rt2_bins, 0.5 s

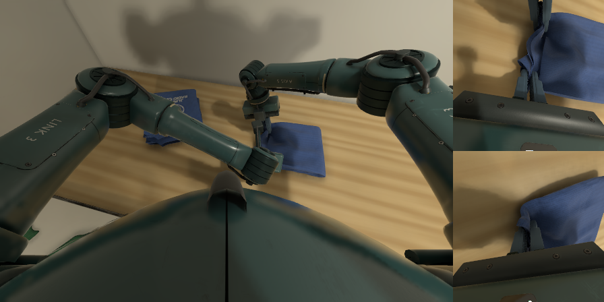R 528 -145 18, -14 -34 -93, -22 -90 37, 8. L 409 -106 27, 63 -20 -75, -24 -97 5, 7. Base. Head 0 54. Camera 101 0 481, 58 0 -81, 0 -100 0

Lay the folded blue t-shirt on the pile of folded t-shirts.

0 127 127 136 128 129 128 243 127 126 135 125 130 128 239 128 128 128 128 128
